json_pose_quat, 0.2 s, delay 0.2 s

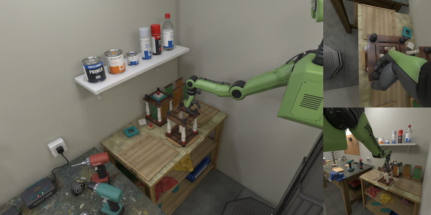R 598 -172 237, -41 -41 -81, 59 56 -58, 37, tips 15 21 124, 24 73 125, 6 73 125, -10 41 66. Base. Camera 141 854 1067, 48 -66 -58, -83 -56 -5
{"arm": {"position": [0.598, -0.172, 0.237], "rotation": [0.115, -0.376, -0.875, 0.283], "gripper": 0.037, "thumb": [0.015, 0.021, 0.124], "index": [0.024, 0.073, 0.125], "middle": [0.006, 0.073, 0.125], "ring": [-0.010, 0.041, 0.066]}, "base": [0.000, 0.000, 0.000]}

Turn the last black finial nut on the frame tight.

{"arm": {"position": [0.594, -0.171, 0.237], "rotation": [-0.021, 0.063, -0.952, 0.299], "index": [0.024, 0.074, 0.125]}}
